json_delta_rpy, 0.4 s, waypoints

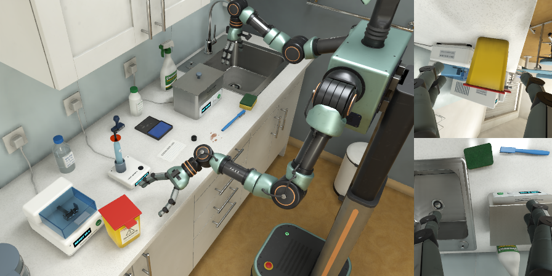R 657 -237 252, 0 0 -100, 0 100 0, 126, tips 0 -75 146, 12 74 147, -12 74 147. L 506 560 105, 40 80 -46, -92 38 -14, 118, tips 0 68 146, 12 -67 147, -12 -67 147. Camera -75 1165 1142, 39 -63 -67, -84 -55 4

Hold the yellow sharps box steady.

{"right": {"position": {"x": 0.0, "y": 0.0, "z": 0.1}}, "left": {"position": {"x": -2.1, "y": 6.4, "z": -19.5}, "rotation": {"roll": 0.7, "pitch": 8.5, "yaw": 7.1}, "grip": 0.86, "thumb": {"thumb_x": 0.0, "thumb_y": -7.0, "thumb_z": 1.6}, "index": {"index_x": 0.0, "index_y": 6.1, "index_z": 1.1}, "middle": {"middle_x": 0.0, "middle_y": 6.1, "middle_z": 1.1}}}
